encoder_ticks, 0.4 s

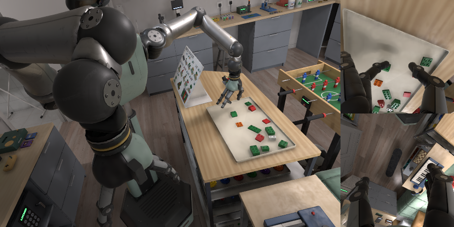R joints 136 12 -146 58 -84 59 26, 632 -263 1284, 0 0 -100, 0 100 0, 126, tips 0 -75 145, 23 74 147, 0 74 147, -23 74 147. L joints 49 100 -82 105 -57 -1 -12, 289 584 873, -1 -1 -100, 30 95 -1, 43, tips 0 35 145, 23 -101 131, 0 -26 145, -23 -100 131. Torso joints 802. Base. Camera 870 -324 1631, -65 47 -60, 68 71 -17
3591,2181,385,2704,1090,2721,2341,126,0,-75,145,23,74,147,0,74,147,-23,74,147,2603,3183,1119,3245,1397,2034,1912,43,0,35,145,23,-101,131,0,-26,145,-23,-100,131,802,0,0,2048

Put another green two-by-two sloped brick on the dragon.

3592,2181,386,2705,1090,2720,2341,126,0,-75,145,23,74,147,0,74,147,-23,74,147,2595,3106,1146,3266,1373,1976,1823,49,0,34,145,23,-104,128,0,-33,147,-23,-102,129,802,0,0,2048
